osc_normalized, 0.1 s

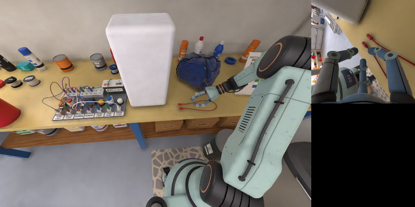R 432 -85 82, 1 79 -61, -2 -61 -79, 28, tips 0 -23 146, 19 11 146, -19 11 146. Base. Head -5 55. Camera 41 204 639, 57 -5 -82, -9 -100 0

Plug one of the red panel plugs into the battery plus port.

[0.031, 0.000, -0.040, 0.000, 0.000, 0.000, 0.60, 0.000, 0.000, 0.000, 0.000, 0.000, 0.000, 0.000, 0.000, 0.000, 0.000, 0.000, 0.000, 0.000, 0.000]
